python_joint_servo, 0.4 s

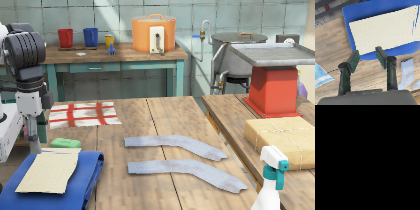R joints 64 29 115 3 95 -53, 343 -597 186, 2 10 -100, 19 98 10, 40. Torso joints 263. Base. Camera 512 -1582 625, 13 93 -33, 99 -14 0
arm.servo_j([1.110, 0.513, 2.006, 0.060, 1.650, -0.917])
arm.gripper.move(0.040)
torso.move(0.263)
base.move(0.000, 0.000, 0.000)

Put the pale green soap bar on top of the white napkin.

arm.servo_j([1.081, 0.457, 2.047, 0.055, 1.642, -0.865])
arm.gripper.move(0.048)
